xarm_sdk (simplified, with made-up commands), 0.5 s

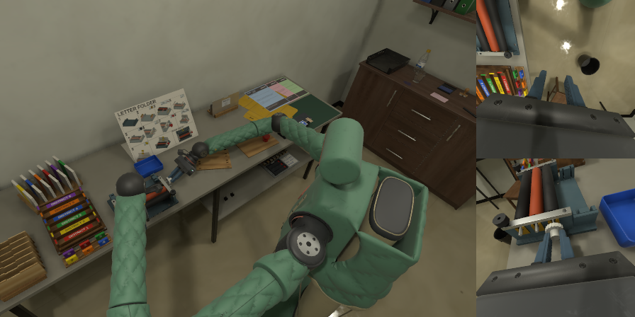R 792 39 857, 29 81 -51, 94 -34 0, 16. L 611 406 1104, -1 0 -100, -85 53 1, 36. Base. Camera 107 756 2052, 29 -63 -72, -86 -50 9
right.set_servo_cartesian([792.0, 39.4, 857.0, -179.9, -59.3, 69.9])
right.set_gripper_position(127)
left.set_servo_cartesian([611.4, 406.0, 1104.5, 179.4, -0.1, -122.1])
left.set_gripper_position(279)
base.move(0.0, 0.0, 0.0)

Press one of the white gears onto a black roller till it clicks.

right.set_servo_cartesian([793.8, 43.9, 856.9, -180.1, -59.3, 70.1])
right.set_gripper_position(0)
left.set_servo_cartesian([611.4, 406.4, 1104.3, 179.4, -0.1, -122.1])
